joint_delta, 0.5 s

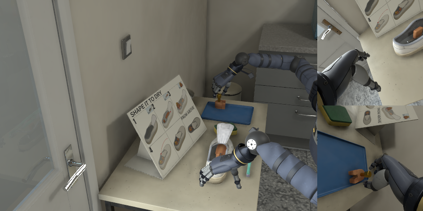R joints 97 82 -86 105 92 -60 -26, 531 -408 78, 21 -23 -95, 72 69 0, 26, tips 15 18 124, 15 75 126, 6 43 74, -10 41 66, -21 39 60. L joints 110 79 -93 118 83 -71 33, 490 333 111, 0 -2 -100, -99 14 0, 96, tips 15 13 123, 21 -106 124, 4 -106 125, -13 -107 122, -28 -105 102. Torso joints 504. Camera 485 1271 905, 19 -86 -47, -98 -20 -4

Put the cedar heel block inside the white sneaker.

R500501500502500501500490t500507500i500491500m500500500r500500500l500500500 Lt500499500i500501500m500501500r500501500l501501501
